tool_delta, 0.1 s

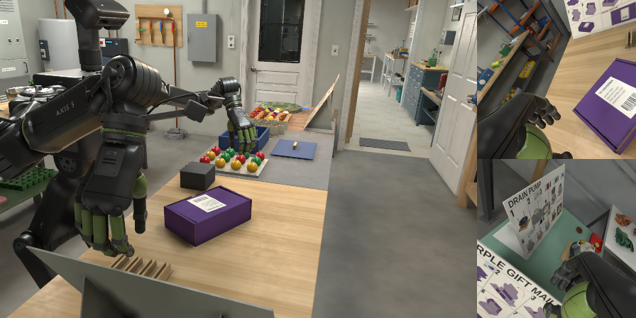R -147 291 456, 7 97 23, -26 24 -94, 28, tips 15 25 125, 21 69 126, 4 68 126, -12 69 122, -28 71 109. L 7 392 1188, 0 100 1, -49 -1 87, 51, tips 14 -14 125, 21 -80 126, 4 -80 126, -13 -81 121, -28 -83 110. Base. Camera 617, 1 34 94, 100 -3 0

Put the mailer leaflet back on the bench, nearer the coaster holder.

R504504503500500500501t500500500i500500500m500500500r500500500l500500500 L500495501500500500501t500500500i500500500r500500500l500500500
